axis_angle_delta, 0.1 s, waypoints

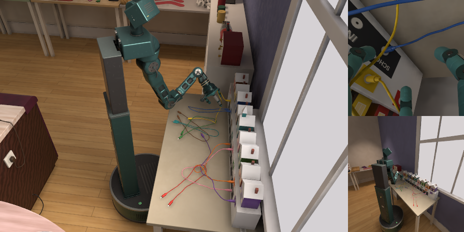R 543 11 124, 52 -3 -85, -2 100 -5, 83, tips 0 -56 158, 46 27 159, -35 20 159. Base. Camera -234 -1269 1309, 26 69 -67, 94 -33 2

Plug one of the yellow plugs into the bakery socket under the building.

position: 0.0 0.5 0.5; rotation: 0.12 -0.42 0.90 1.1; gripper: 14.7; thumb: 0.0 -2.8 -0.5; index: 2.7 1.6 -0.6; middle: -5.8 3.4 -1.9
base: 0.0 0.0 0.0
